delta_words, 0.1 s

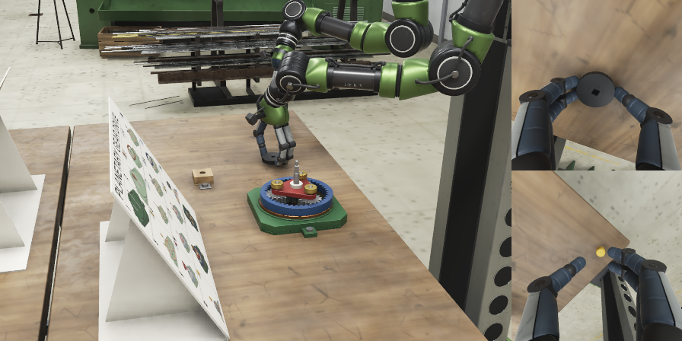R 82 561 1805, 0 100 0, 55 0 83, 32, tips 0 -25 145, 12 24 147, -12 24 146. L 43 603 1451, 1 100 0, -63 0 78, 49, tips 0 33 145, 12 -33 147, -12 -33 147. Base. Camera 622, 0 41 91, 100 0 0

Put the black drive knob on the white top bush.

R open 1i500500500m500500500 L right 2 up 25 near 11 close 15t500487497i500512498m500511498 B500500500
